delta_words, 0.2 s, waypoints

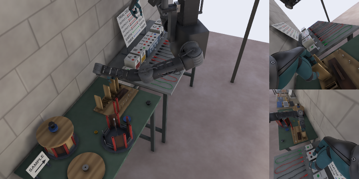R -25 937 1735, 44 88 -17, -88 38 -29, 13, tips 15 27 125, 15 66 126, 6 43 74, -10 40 66. L -256 1286 1387, 0 100 0, -45 0 -89, 22, tips 15 -28 124, 24 -65 125, 6 -65 125, -10 -40 66. Base. Camera 1434, -4 71 70, 100 6 0

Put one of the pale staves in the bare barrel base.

R down 1 tipaway 0 open 1t500499500i500500500m500500499r500500500 L right 0 close 12t501490498i498505499m499505498r500500500 B500500500
